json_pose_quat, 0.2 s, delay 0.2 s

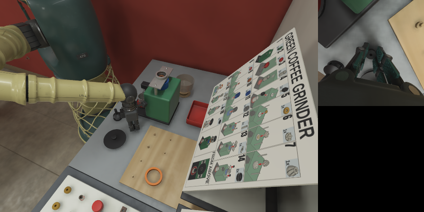R 634 67 780, 0 0 -100, 94 -33 0, 22. Camera 1130 -86 1491, -56 35 -75, 55 84 -2
{"arm": {"position": [0.634, 0.067, 0.780], "rotation": [0.000, -0.816, -0.577, 0.000], "gripper": 0.022}}

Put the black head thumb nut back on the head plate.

{"arm": {"position": [0.633, 0.067, 0.799], "rotation": [0.000, -0.815, -0.579, 0.000], "gripper": 0.011}}
